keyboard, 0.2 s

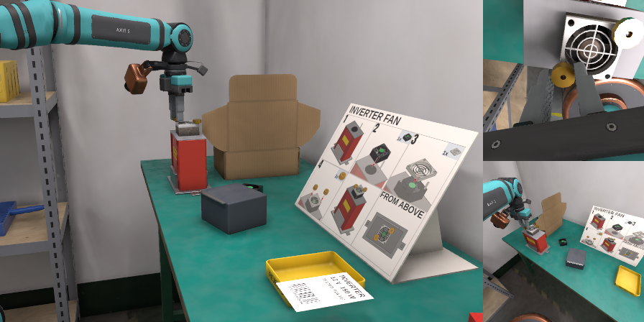R -191 205 1323, 0 100 0, 61 0 -79, 24. Camera 411, 0 25 97, 100 0 0

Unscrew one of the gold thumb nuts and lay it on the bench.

> e17 z15
